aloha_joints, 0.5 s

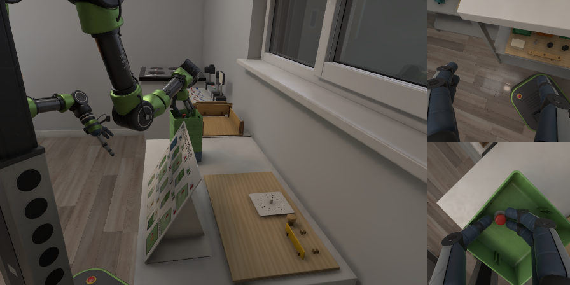R joints -3 10 101 39 -95 91, 577 -132 1089, 29 0 -96, 8 -100 3, 22, tips 0 -20 145, 12 19 147, -12 19 147. L joints 2 -26 110 40 -87 33, 360 132 947, 51 -19 -84, -60 -77 -19, 126, tips 0 75 145, 12 -74 147, -12 -74 147. Torso joints 834. Base. Camera -433 -860 1513, 80 44 -41, 50 -86 5
[0.036, -0.447, 1.915, 0.697, -1.514, 0.569, 1.00, 0.000, 0.075, 0.145, 0.012, -0.074, 0.147, -0.012, -0.074, 0.147, -0.045, 0.178, 1.771, 0.683, -1.663, 1.586, 0.17, 0.000, -0.020, 0.145, 0.012, 0.019, 0.147, -0.012, 0.019, 0.147, 0.834, 0.000, 0.000, 0.000]

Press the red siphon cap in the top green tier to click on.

[0.036, -0.447, 1.915, 0.697, -1.514, 0.569, 1.00, 0.000, 0.075, 0.145, 0.012, -0.074, 0.147, -0.012, -0.074, 0.147, -0.043, 0.201, 1.813, 0.706, -1.746, 1.602, 0.18, 0.000, -0.020, 0.145, 0.012, 0.020, 0.147, -0.012, 0.020, 0.146, 0.834, 0.000, 0.000, 0.001]
